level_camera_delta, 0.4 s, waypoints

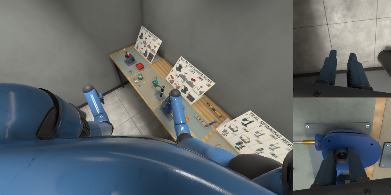R 204 829 359, 0 100 0, -71 0 71, 25. L -410 804 383, 0 100 0, -95 0 -31, 23. Base. Camera 936, 0 88 48, 100 0 0

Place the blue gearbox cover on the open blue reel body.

R501511500501500500490 L500500500 B500500500
